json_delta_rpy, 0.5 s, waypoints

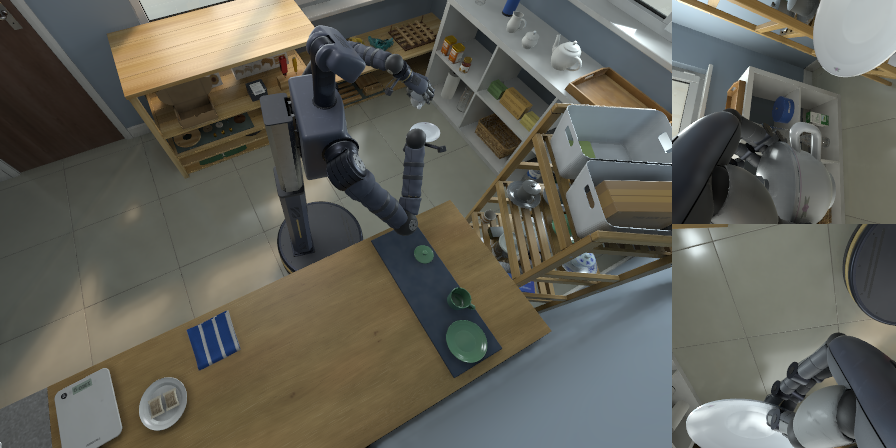R 469 3 150, 58 75 -32, -20 -25 -95, 0, tips 15 39 124, 23 50 125, 6 53 125, -10 43 56, -22 41 51. L 529 224 181, 36 28 -89, -73 68 -8, 72, tips 15 -6 125, 21 -96 127, 4 -91 126, -12 -90 122, -28 -90 109. Base. Camera -112 -816 1201, 11 44 -89, 97 -23 1

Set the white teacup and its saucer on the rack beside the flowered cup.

{"right": {"position": {"x": -1.1, "y": 0.2, "z": 0.8}, "rotation": {"roll": 0.1, "pitch": -0.1, "yaw": 0.0}, "thumb": {"thumb_x": 4.9, "thumb_y": 23.9, "thumb_z": -10.1}, "index": {"index_x": -2.6, "index_y": -10.6, "index_z": -4.7}, "middle": {"middle_x": 0.0, "middle_y": -5.5, "middle_z": -1.7}, "ring": {"ring_x": -0.1, "ring_y": 0.3, "ring_z": -0.3}, "little": {"little_x": 0.7, "little_y": -0.9, "little_z": 0.9}}, "left": {"position": {"x": -1.2, "y": 0.2, "z": 1.1}, "rotation": {"roll": 0.0, "pitch": -0.1, "yaw": 0.0}, "grip": 0.59, "thumb": {"thumb_x": -0.7, "thumb_y": -19.0, "thumb_z": -1.0}, "index": {"index_x": -1.0, "index_y": 2.2, "index_z": 1.0}, "middle": {"middle_x": 0.2, "middle_y": 12.7, "middle_z": -1.7}, "ring": {"ring_x": 0.6, "ring_y": 2.7, "ring_z": 0.0}, "little": {"little_x": -0.4, "little_y": -1.3, "little_z": -0.8}}, "base": {"forward": 97.2, "left": -4.3, "turn_left": -5.2}}
